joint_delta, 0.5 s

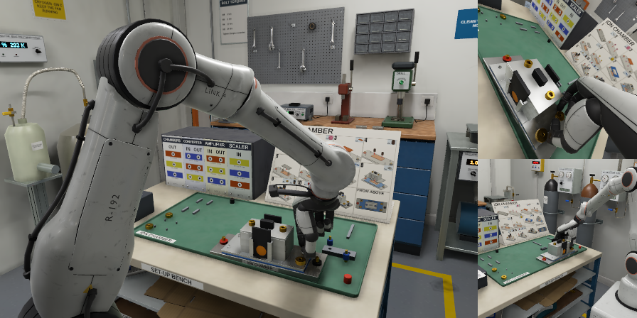R joints 30 16 109 29 49 -95, 587 -180 30, -5 -2 -100, 92 40 -5, 10, tips 25 44 155, 25 90 157, 9 61 104, -14 57 93, -30 56 84. Torso joints 439. Base. Camera -169 -343 491, 88 40 -27, 40 -91 -3

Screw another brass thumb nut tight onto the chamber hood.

R489514481493499518501t500500500i500499500m499501501r500500499l500500501
